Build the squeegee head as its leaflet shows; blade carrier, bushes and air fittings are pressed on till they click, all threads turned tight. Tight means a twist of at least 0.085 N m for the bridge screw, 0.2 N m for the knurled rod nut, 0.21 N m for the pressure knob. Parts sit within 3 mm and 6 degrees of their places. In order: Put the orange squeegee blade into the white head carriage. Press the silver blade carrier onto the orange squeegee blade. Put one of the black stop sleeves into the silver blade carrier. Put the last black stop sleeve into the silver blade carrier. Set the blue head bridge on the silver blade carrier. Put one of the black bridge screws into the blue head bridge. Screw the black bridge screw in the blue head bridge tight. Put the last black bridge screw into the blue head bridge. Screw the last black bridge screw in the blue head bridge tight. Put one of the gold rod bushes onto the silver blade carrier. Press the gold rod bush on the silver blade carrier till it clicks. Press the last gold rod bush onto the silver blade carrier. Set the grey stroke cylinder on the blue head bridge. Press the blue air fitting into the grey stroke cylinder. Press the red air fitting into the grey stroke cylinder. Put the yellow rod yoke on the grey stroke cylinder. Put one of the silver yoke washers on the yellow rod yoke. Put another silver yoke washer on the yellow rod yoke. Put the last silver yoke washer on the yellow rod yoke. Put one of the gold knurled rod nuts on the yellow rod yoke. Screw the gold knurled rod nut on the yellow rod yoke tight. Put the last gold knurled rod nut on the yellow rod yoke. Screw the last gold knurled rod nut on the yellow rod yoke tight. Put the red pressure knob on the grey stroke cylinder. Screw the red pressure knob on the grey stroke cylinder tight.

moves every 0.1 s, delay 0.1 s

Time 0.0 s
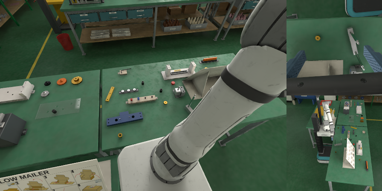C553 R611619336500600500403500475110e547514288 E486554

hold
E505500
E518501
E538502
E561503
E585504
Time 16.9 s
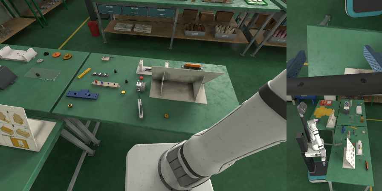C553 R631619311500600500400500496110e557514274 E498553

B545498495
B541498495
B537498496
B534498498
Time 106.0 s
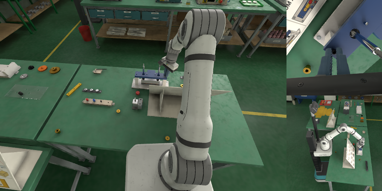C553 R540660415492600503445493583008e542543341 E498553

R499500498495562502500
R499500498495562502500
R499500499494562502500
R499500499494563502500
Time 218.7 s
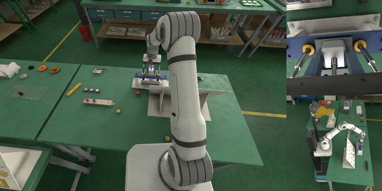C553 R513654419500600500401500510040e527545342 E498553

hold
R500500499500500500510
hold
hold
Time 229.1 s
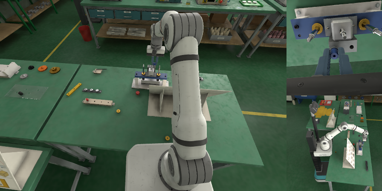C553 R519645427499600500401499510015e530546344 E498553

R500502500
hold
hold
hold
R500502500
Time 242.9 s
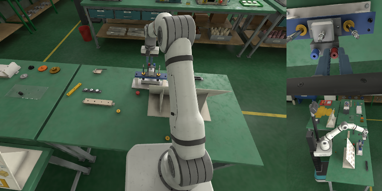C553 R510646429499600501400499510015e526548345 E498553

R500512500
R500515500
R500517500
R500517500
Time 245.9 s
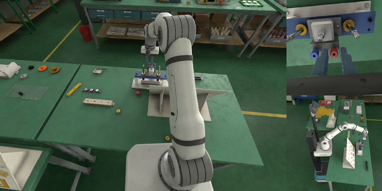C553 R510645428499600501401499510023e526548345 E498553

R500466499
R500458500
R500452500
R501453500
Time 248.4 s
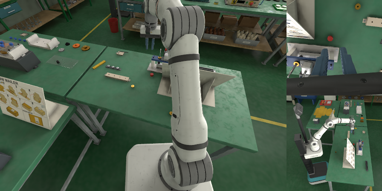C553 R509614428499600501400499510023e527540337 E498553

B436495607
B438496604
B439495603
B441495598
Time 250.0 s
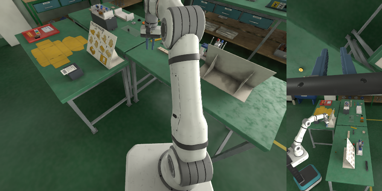C553 R510614428499600501400499510023e527540337 E498553

hold
hold
hold
B500500500
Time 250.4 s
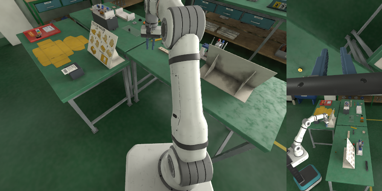C553 R510614428499600501400499510023e527540337 E498553

B504500504
B510500512
B517500523
R499501501 B524501534
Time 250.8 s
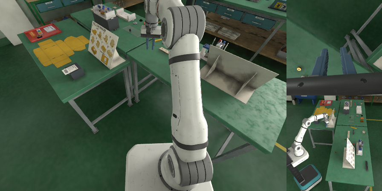C553 R510614428499600501400499510023e527540337 E498553

B531502546
B537503557
R498500500 B542504564
B546506568
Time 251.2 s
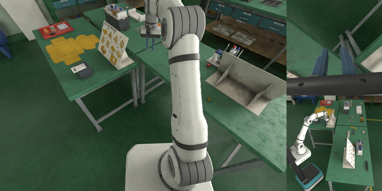C553 R510614428499600501400499510023e528540336 E498553

B549508570
R499500500 B551510570
B550511565
B548513560
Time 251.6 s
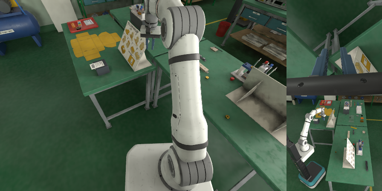C553 R509614428499600501400499510023e529540335 E498553

B545515551
B540517544
B535518538
R501499499 B530520530
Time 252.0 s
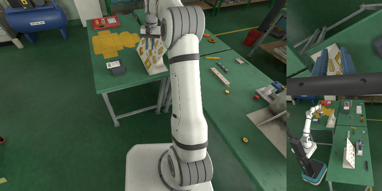C553 R509614428499600501400499510023e528540335 E498553

B523522522
B515523514
R501499498 B507524502
B502526489
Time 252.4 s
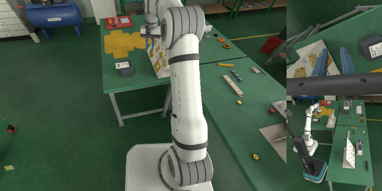C553 R509614428499600501400499510023e527540337 E498553

R502499499 B502526482
B506526476
B511526468
R500501501 B516525457
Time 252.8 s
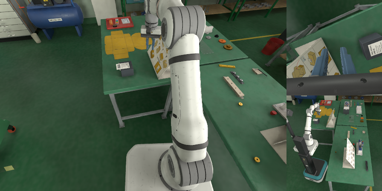C553 R510614428499600501400499510023e527540337 E498553

R501501501 B521524444
B526522434
R502500501 B530520425
B534518417
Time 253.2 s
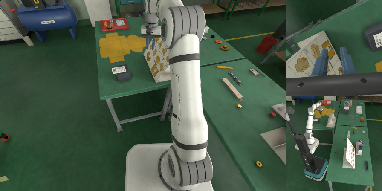C553 R510614428499600501400499510023e526540336 E498553

B538516411
R501501501 B541513406
B543510402
R501500500 B545507400
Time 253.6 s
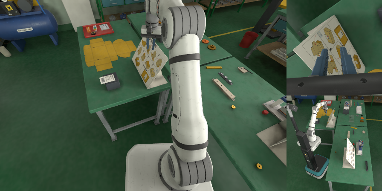C553 R511614428499600501400499510023e526540335 E498553

R500499499500501500500 B547504396
R501500500 B547500395
B548497396
B547494400
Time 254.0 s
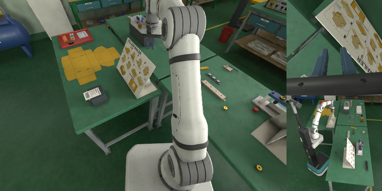C553 R511614428499600501401499511023e526540335 E498553

B546491409
B545487423
R500500500 B543485438
B541482455
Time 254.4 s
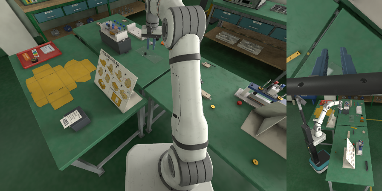C553 R511614428499600501401499511023e526540335 E498553

R498500499500499500500 B537481467
R499499498 B533479477
B528478483
B523477487
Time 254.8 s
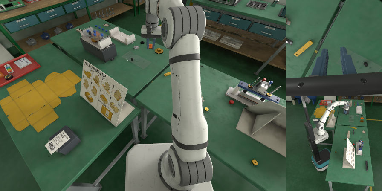C553 R510614428499600501400499510023e527540336 E498553

B518476493
B512475501
R499499499 B506474508
hold
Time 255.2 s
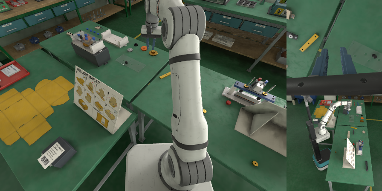C553 R510614428499600501401499510023e527540337 E498553

hold
hold
hold
hold
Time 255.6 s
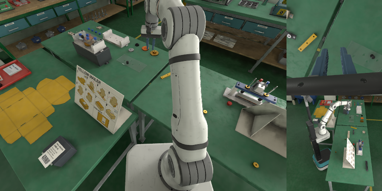C553 R510614428499600501400499510023e527540337 E498553

hold
hold
hold
B500500497
B501500486
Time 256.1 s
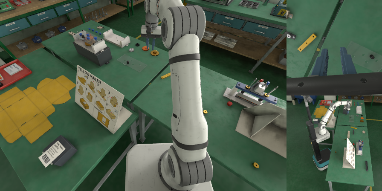C553 R510614428499600501400499510023e527540337 E498553

B502500467
R501500500 B504500445
R503500501 B504499427
B505498416
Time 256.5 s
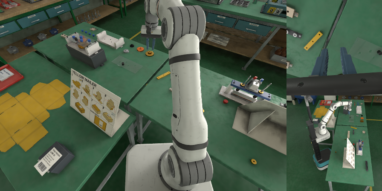C553 R510614428499600501400499510023e526540337 E498553

R502500500 B505496412
B504494419
B502492431
B501489451
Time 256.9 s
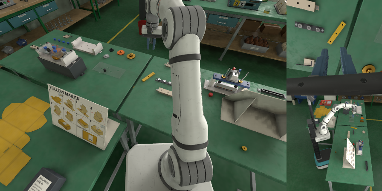C553 R511614428499600501400499510023e526540337 E498553

R499499499
R498500500
R496499498
R498499498
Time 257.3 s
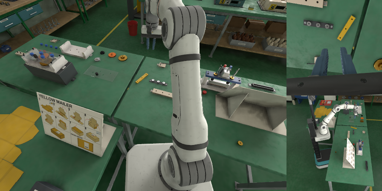C553 R511614428499600501401499510023e528540337 E498553

hold
hold
hold
R500499499
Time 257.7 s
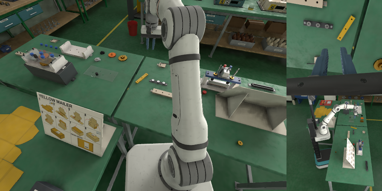C553 R510614428499600501401499510023e527540337 E498553

hold
hold
R499502500500501500522 B500500500
R499506501500502500500
R497517503500505500500
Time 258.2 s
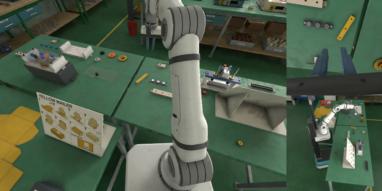C553 R510614428499600501401499511024e527540337 E498553

R494526503500508500500
R490537503500511500500
R488547507500514500500
R487555508500516500500
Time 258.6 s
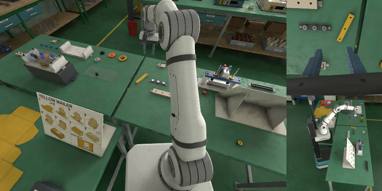C553 R507626430499600501403499523045e526543341 E498553

R487555507500517500500
R486555506500517500500
R486555508500517500500
R486554508500516500500
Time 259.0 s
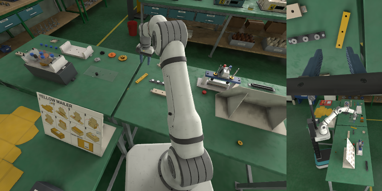C553 R501649433500600500411500545045e522553348 E498553

R488552507500515500500
R489544505500513500500
R491534504501511500500
R494520503501507500500
